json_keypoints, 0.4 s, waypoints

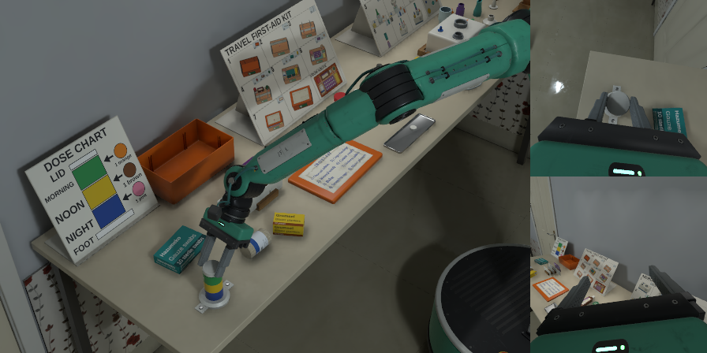R 501 -159 482, 66 75 -7, 73 -60 33, 110. L 224 996 106, -13 55 -82, 97 23 0, 41. Base. Camera -759 1521 1319, 63 -43 -65, -58 -82 -1
{"right": {"points": [422.4, -249.5, 490.7, 453.8, -120.1, 460.5, 548.3, -198.4, 503.5]}, "left": {"points": [239.9, 930.2, 205.4, 253.8, 1003.3, 106.4, 194.5, 989.3, 106.5]}, "base": [0.0, 0.0, 0.000]}

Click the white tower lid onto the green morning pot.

{"right": {"points": [422.5, -249.3, 490.5, 453.9, -119.9, 460.5, 548.3, -198.2, 503.5]}, "left": {"points": [239.4, 930.3, 205.8, 261.2, 1004.7, 106.6, 187.2, 987.6, 106.7]}, "base": [0.1, -0.4, 0.000]}
